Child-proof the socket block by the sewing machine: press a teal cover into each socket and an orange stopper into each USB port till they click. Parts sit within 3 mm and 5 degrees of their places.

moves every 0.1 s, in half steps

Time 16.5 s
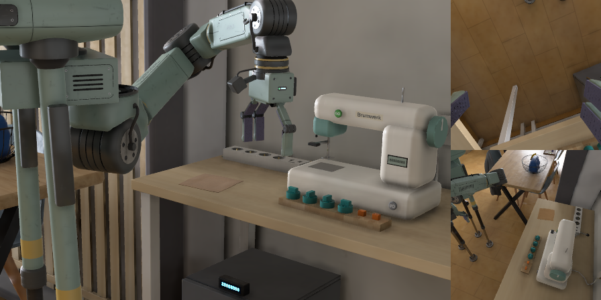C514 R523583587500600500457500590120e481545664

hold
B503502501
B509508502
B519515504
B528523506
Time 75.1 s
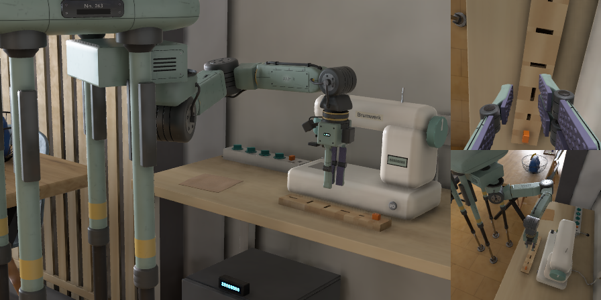C514 R571626682499600501559500581030e504571741

R597508436499522498500e603508446
R585514443e585508449
R571524452e565512457
R551532467499500496500e542514470
R531536481
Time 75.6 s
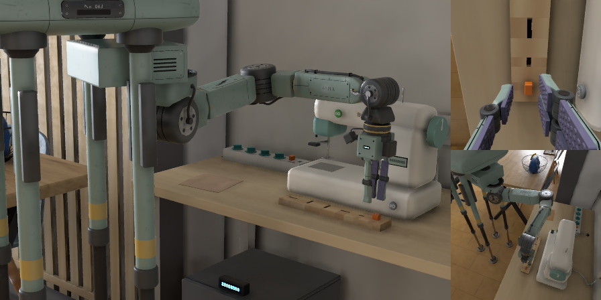C514 R592631668499600500567500574030e525573728

R515532494
R504524500
R501510502
hold
hold
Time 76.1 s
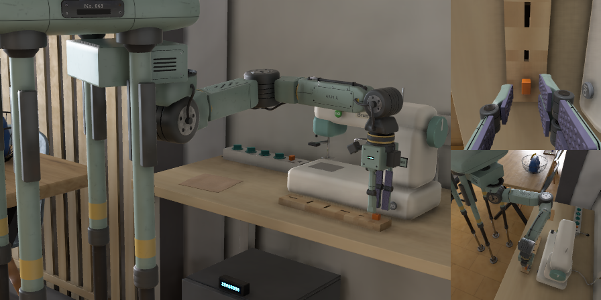C514 R593636667500600500567500575030e526576728

R501508502500504500500
R501516502500506500494
R500522500
R500520500500502500489
R500514500
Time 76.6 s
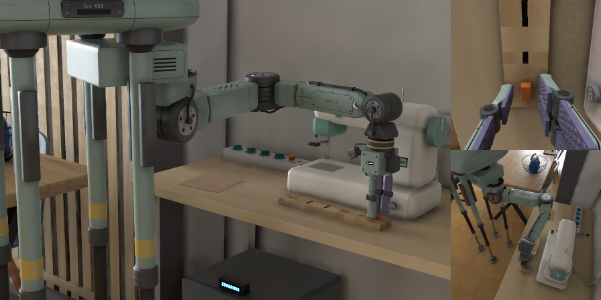C514 R593640667500600500569500573030e526578728

R500508500
hold
hold
R500500500500500500481
hold
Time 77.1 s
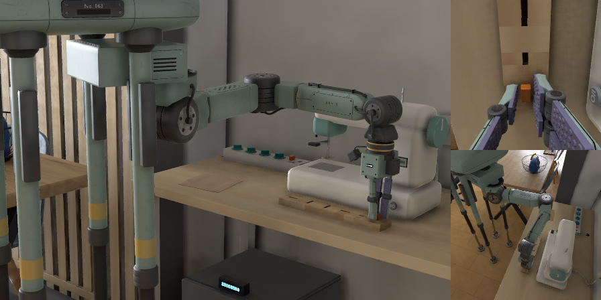C514 R593641667500600500569500572016e526579728

hold
hold
hold
hold
hold
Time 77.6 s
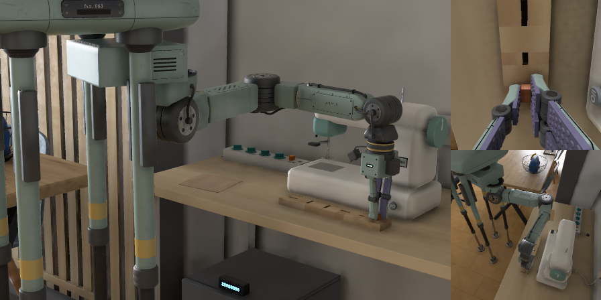C514 R593641667500600500569500572011e526579728

hold
R500482500
R497464503
R482448516e481466512
R462444530e461464526
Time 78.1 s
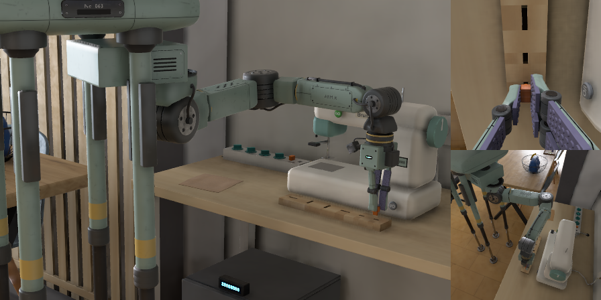C514 R592634668500600500569500572011e525575729

R436452549
R412466565
R396482575e390494559
R388492581501498502500e372498557
R385498580501490502500e366504547
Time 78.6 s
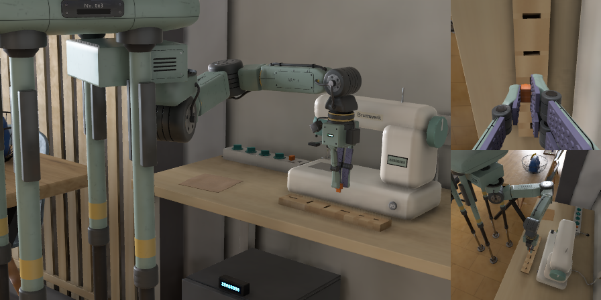C514 R569626685501600500569499573011e499572742

R384502582499480503500e356510538
R388502585499466503500e352508524
R391500588499456503500e347506511
R398502594501450502500e350506497
R405502602501444502500e352506485
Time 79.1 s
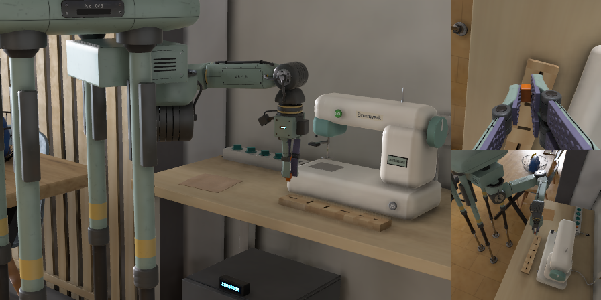C514 R541626707501600500543499590011e460574747

R419500612501440502500e375508477
R436500620501438502500e399504473
R461500629501436502500e432502480
R487500636500434500500e472498490
R517500635500434500500e512494504
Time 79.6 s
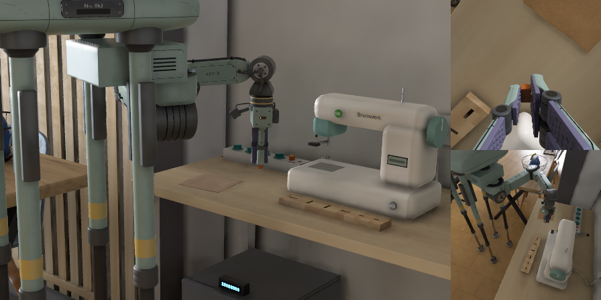C514 R526626739500600499488501599011e437576742

R541502632503436501500e545492515
R562500624503440501500e573490521
R576500616504444499500e588490521
R584500604504450499500e593492517
R587504595504454499500e602496513
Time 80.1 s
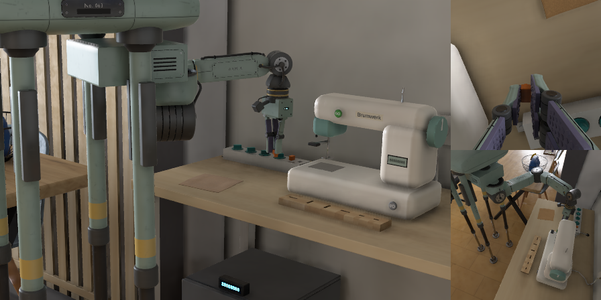C514 R541626770500600499440501580011e455573747

R581508580504462499500e595502507
R573510566504472499500e594504504
R559516550502484499500e575508498
R547522537e561512497
R528528521502498499500e529512497
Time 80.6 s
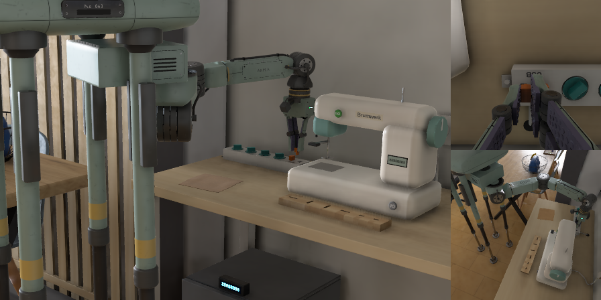C514 R558629787500600499424500565011e477575748

R514528507
R505518502
R502506499
hold
hold
R500504500
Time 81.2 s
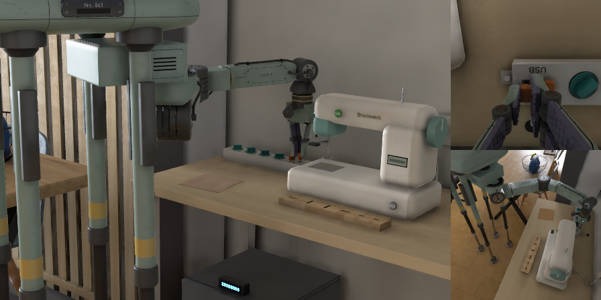C514 R559633788500600500424500565011e478577748

R500506500
R499510498
R499510498
R500512500
R501510502
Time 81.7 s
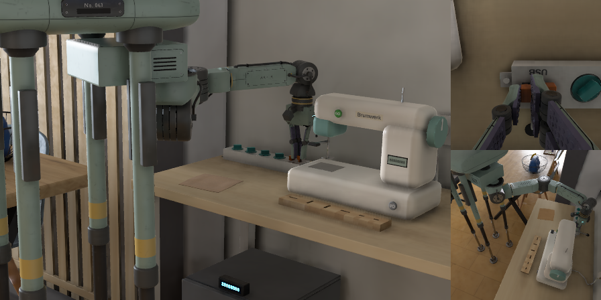C514 R559635787500600500424500565011e478578748

R500510500
R500508500
R500506500
hold
hold
R500512500
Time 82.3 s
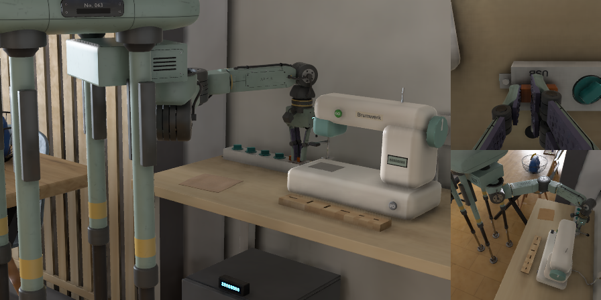C514 R559636787500600500424500565011e478579748

R500520500
R500528500
R500534500
R500526500
R500516500
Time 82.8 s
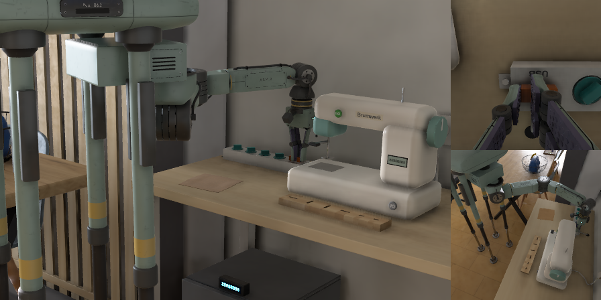C514 R559637787500600501424500565011e478579748

R500508500
R500498500
hold
R500496500
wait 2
R500496500500500500510
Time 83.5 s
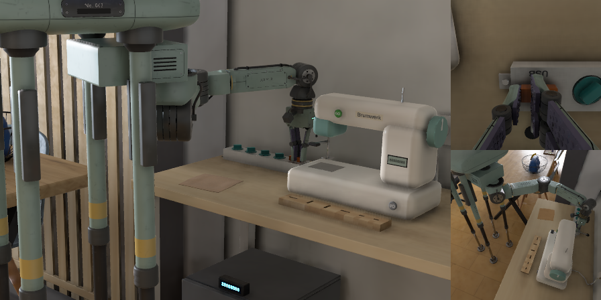C514 R559637787500600500424500565011e478579748

R500496500500500500507
hold
hold
R500494500
R500480500
